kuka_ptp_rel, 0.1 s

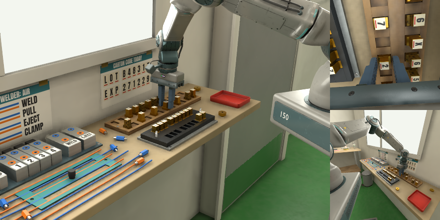R joints 32 66 -46 92 60 50 49, 326 -491 794, 1 0 -100, 48 -88 0, 29. Torso joints 547. Base. Camera 930 763 1329, -40 -84 -37, -91 42 3

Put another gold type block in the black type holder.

GRIP(0.0)
